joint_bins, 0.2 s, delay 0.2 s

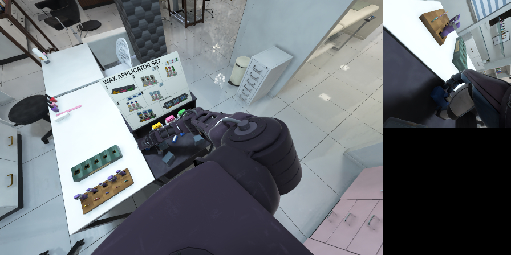R joints 42 20 -94 57 22 -13 12, 501 -43 21, 30 -15 -94, 45 89 0, 39, tips 13 13 105, 20 64 106, 5 64 106, -8 34 55, -18 33 50. Torso joints 815. Base. Head -44 61. Camera 98 -47 783, 35 -34 -87, -69 -72 0

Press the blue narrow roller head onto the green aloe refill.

128 128 128 128 128 128 128 71 127 131 128 128 126 128 128 125 128 128 128 128 128 128 128 128 128 128 128 128 128
